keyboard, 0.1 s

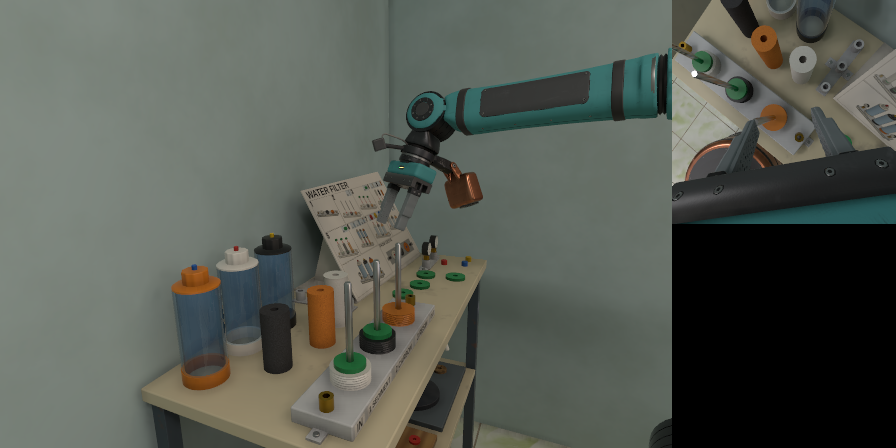R 107 197 856, -39 90 -17, -38 1 92, 64. Camera 421, -1 23 97, 100 3 0

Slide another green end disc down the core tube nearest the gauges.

> d6 f18 w20
